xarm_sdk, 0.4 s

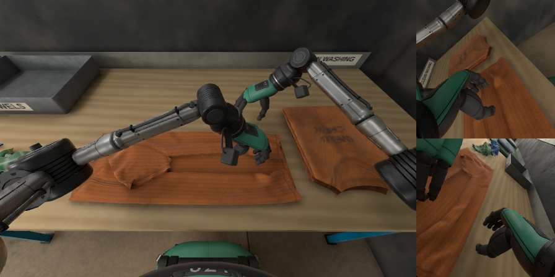R 548 -149 80, -2 -2 -100, 10 99 -2, 49, tips 15 15 125, 21 79 125, 4 80 125, -12 79 122, -28 81 109. L 363 -108 91, -1 2 -100, -10 99 2, 50, tips 15 -14 125, 21 -79 126, 4 -79 125, -12 -79 121, -28 -81 109. Base. Head 0 45. Camera 136 0 485, 61 0 -79, 0 -100 0
right.set_servo_cartesian([548.5, -149.3, 79.7, -178.6, -0.8, 174.1])
right.set_gripper_position(435)
right.move_thumb(15.3, 15.0, 124.8)
right.move_index(21.0, 78.8, 125.3)
right.move_middle(4.2, 79.5, 125.4)
right.move_ring(-12.1, 79.4, 121.9)
right.move_little(-27.8, 81.4, 109.1)
left.set_servo_cartesian([363.4, -107.7, 91.4, 178.6, -0.4, -174.2])
left.set_gripper_position(441)
left.move_thumb(15.1, -14.4, 124.5)
left.move_index(20.8, -79.0, 125.5)
left.move_middle(4.3, -79.4, 125.3)
left.move_ring(-12.5, -79.5, 121.5)
left.move_little(-27.9, -81.4, 109.1)
base.move(0.0, 0.0, 0.0)
head.move(0.1, 44.8)

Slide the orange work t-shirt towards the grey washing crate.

right.set_servo_cartesian([559.3, -135.6, 73.2, -179.3, -0.2, 179.8])
right.set_gripper_position(434)
right.move_thumb(15.4, 14.7, 124.8)
right.move_index(21.0, 79.0, 125.3)
right.move_ring(-12.1, 79.6, 121.9)
right.move_little(-27.7, 81.4, 109.1)
left.set_servo_cartesian([364.3, -136.3, 80.5, 180.5, 0.2, -179.5])
left.move_thumb(15.3, -14.6, 124.5)
left.move_index(20.8, -79.2, 125.5)
left.move_ring(-12.5, -79.7, 121.5)
left.move_little(-27.9, -81.5, 109.0)
